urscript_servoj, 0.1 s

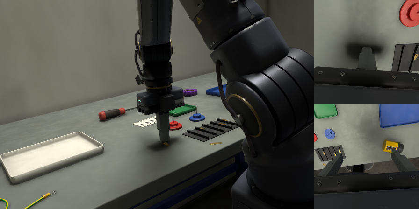R joints -20 21 -5 81 -18 84 18, 469 -176 234, 0 0 -100, 0 -100 0, 110. L joints -12 27 -7 115 -25 43 21, 404 183 20, 0 0 -100, -8 -100 0, 0. Torso joints 447. Camera -192 552 288, 83 -50 -25, -54 -84 -11
servoj([-0.3515, 0.3603, -0.0889, 1.4141, -0.3079, 1.4689, 0.3141]) # right
rq_move(0) # right
servoj([-0.2109, 0.4726, -0.1159, 2.0108, -0.4442, 0.7515, 0.3634]) # left
rq_move(255) # left
set_torso([0.447])

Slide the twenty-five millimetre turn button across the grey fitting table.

servoj([-0.1908, 0.4833, -0.1081, 2.0137, -0.4582, 0.7280, 0.3109]) # left
rq_move(254) # left
